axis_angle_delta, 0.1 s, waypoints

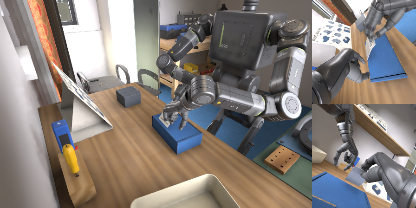R 435 26 157, 85 5 -53, 53 0 85, 0, tips 15 41 123, 22 52 125, 6 52 125, -10 43 56, -22 42 51. L 507 102 125, 0 0 -100, -13 99 0, 18, tips 15 -24 124, 15 -71 126, 7 -43 74, -10 -40 66, -21 -39 59. Base. Camera 897 515 553, -50 -70 -51, -82 58 0

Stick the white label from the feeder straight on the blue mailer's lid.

right position: 0.0 0.0 0.1; thumb: 0.1 1.2 -0.5; index: -0.1 -0.8 -0.3; middle: -0.1 -0.6 -0.3; ring: 0.1 -0.1 0.0; little: 0.1 -0.1 0.1
left position: 0.0 0.0 0.0; gripper: 1.9; thumb: 0.0 0.1 0.0; index: 0.0 -0.1 0.0; middle: 0.0 0.0 0.0; ring: 0.0 0.0 0.0; little: -0.1 0.0 0.0
base: 0.0 0.0 0.0
